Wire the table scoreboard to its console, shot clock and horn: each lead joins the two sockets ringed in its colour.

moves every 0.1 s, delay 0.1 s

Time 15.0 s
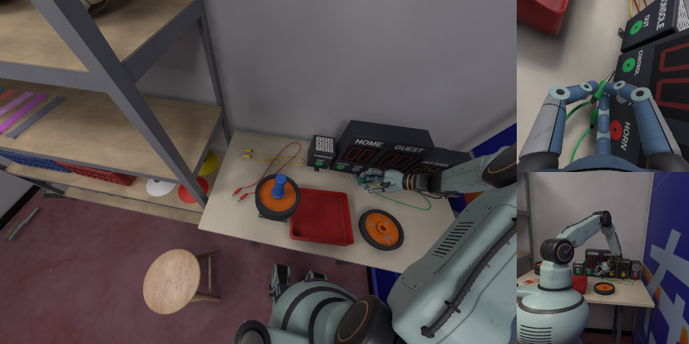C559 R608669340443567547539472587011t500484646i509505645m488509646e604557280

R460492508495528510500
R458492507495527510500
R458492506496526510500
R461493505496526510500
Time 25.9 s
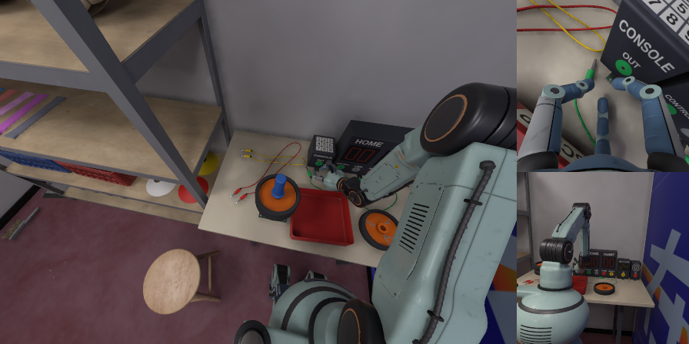C559 R566673350477566571597515518031t500477646i521512647m480511647e573546293

hold
hold
R499500500500499499500
R499500499500498498500
R498500499500496496500
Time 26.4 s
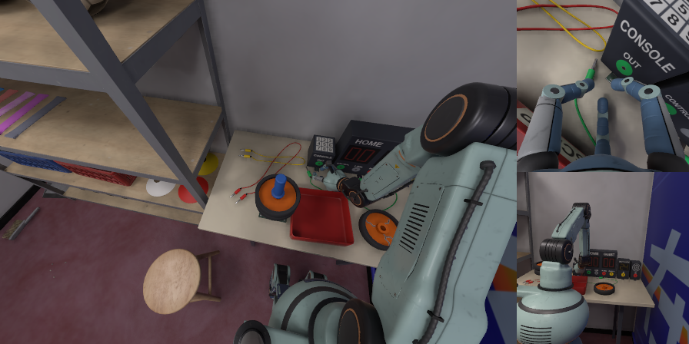C559 R566673350477567571597514519029t500477646i520511646m480511647e573546292

R498500499500495495500
R498499498499495494500
R498499498499495493500
R497499498500494493500
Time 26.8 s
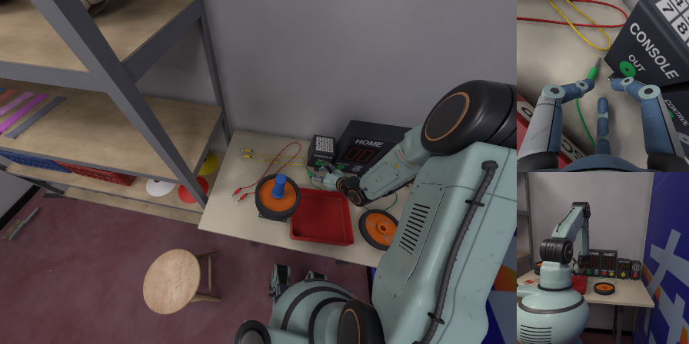C559 R565673349477569569597507525029t500477646i520511646m480511647e572545292

R497500498500494493500
R497500498499494493500
R497500498499494493500
R497499498500495494500
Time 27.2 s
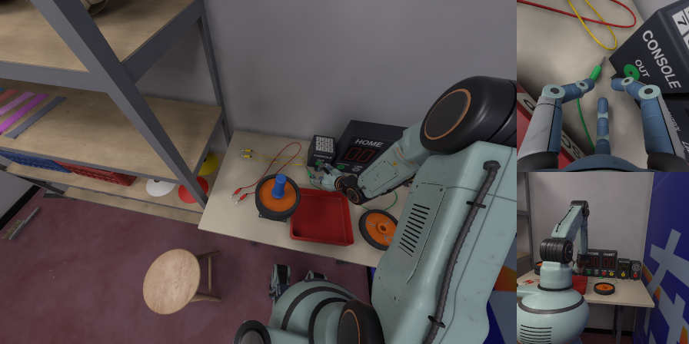C559 R564673348479572566594497534029t500477646i520511646m480511647e570543291

R497499498500495494500
R497500498499494493500
R498500498499494493500
R498499498499494493500
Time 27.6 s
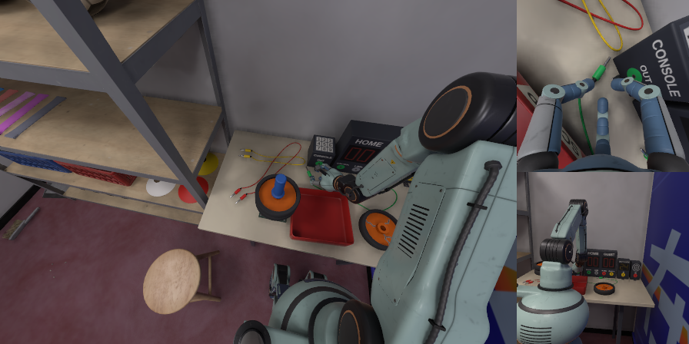C559 R563673347480574564590488542029t500477646i520511646m480511647e568541291

R498499498500494494500
R498499498500494494500
R498499499499494494500
R497499499499494494500
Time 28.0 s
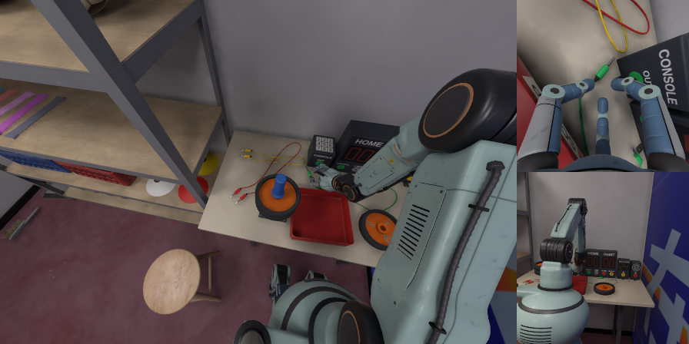C559 R562672346482577562584480550029t500477646i520511646m480511647e566540290

R497499498499494493500
R498499498499494494500
R498499498499495495500
R499500499500496496500
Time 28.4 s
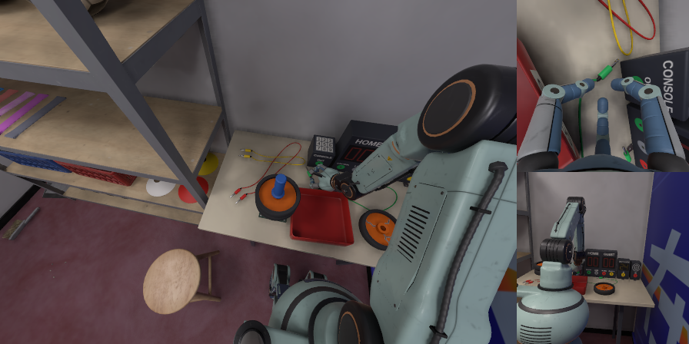C559 R561672345484579559577473557029t500477646i520511646m480511647e564538289

R499500499500497497500
R499500499500498498500
hold
hold
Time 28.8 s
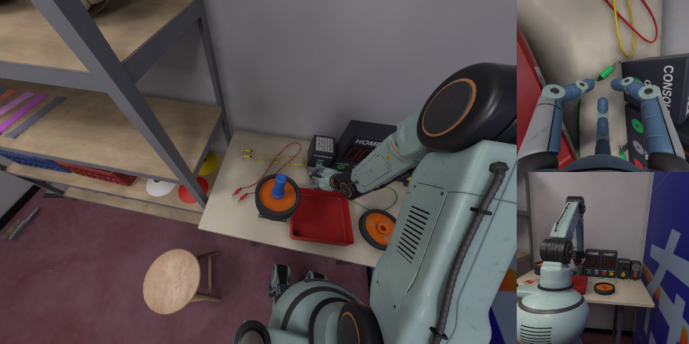C559 R560672345485580559574470560029t500477646i520511646m480511647e564538289

R498505510t500502500i498499500m502499500
R495510519500499500500t500502499i497498499m504498499
R495513521t500506498i493496497m508495497
R496515517t500502499i498499499m503499499
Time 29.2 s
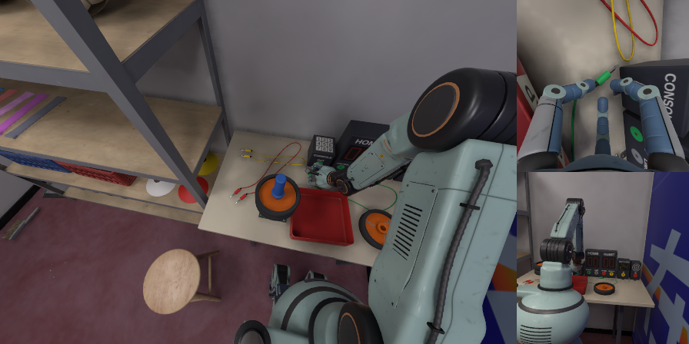C559 R559675350484580558573470561025t500479646i518510646m483510646e563540291

R497514511500500500500t500505499i494497498m506497498
R498512506t500499501i501500501m500500501
R499509502t500503499i496497498m504497498
R500506501t500497502i504502502m495503502
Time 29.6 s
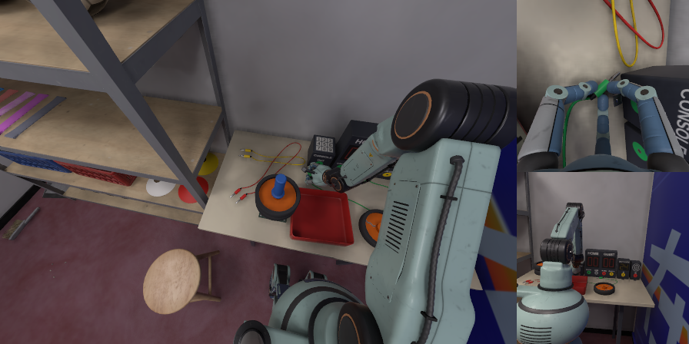C559 R558680354484580558573470561016t500483645i514508645m487508645e562546296

Rt500496502m494503502
R501504500t500494503m493503502
Rt500493503m494502502
Rt500492504m493501503
Rt500498503i496498500m499498502
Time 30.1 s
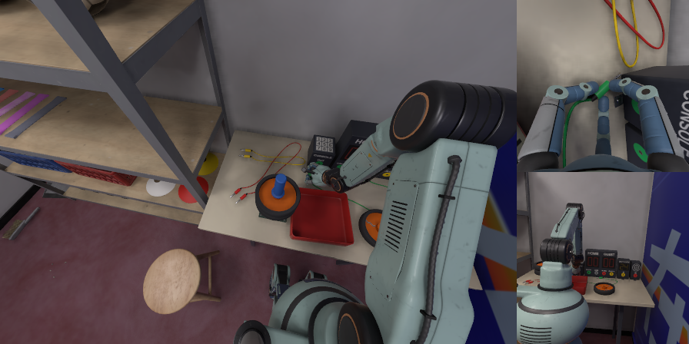C559 R558681355484580558573470561019t500484644i517509646m485510645e563547297

Rt500500502m501498501
Rt500501502m502497501
Rt500499500i498499499m502497499
Rt500501499i495497497m504495497
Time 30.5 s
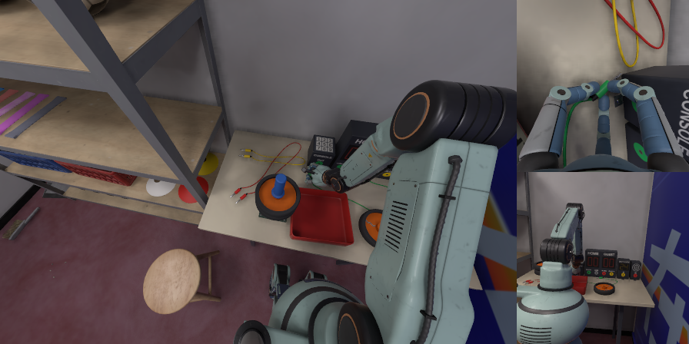C559 R558681354484580558573470561015t500486646i514508647m487510647e563547297

hold
hold
Ri495498498
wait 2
R500503500
R500501500
R501498500
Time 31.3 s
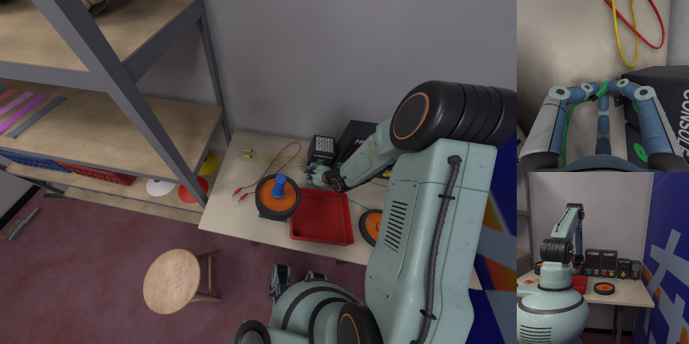C559 R558681354484579559573470561015t500486645i514508646m487509646e563547297

R501496500
R501493500500502501500i499499500m503497498
R501491499500503502500t500501500i501500501m501498500
R502492498500505504500
